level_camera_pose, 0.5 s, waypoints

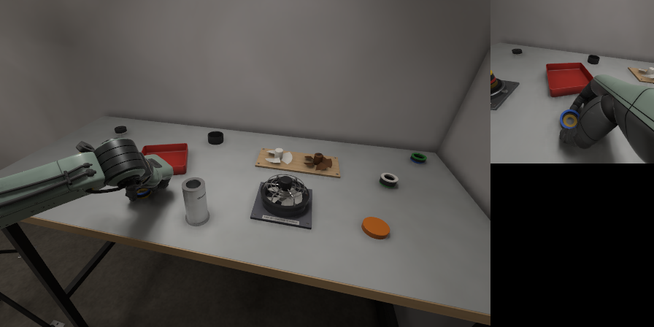R -279 431 536, -43 88 21, 43 0 90, 25, tips 20 25 149, 20 85 150, 8 53 89, -13 48 79. Base. Camera 1312, 1 54 84, 100 -1 0
R430608384457588521543500590025t500500500i500500500m500500500r500500500 B500500500

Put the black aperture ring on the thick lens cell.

R420595390457588521543500590010t501514498i502486497m500500492r500500494
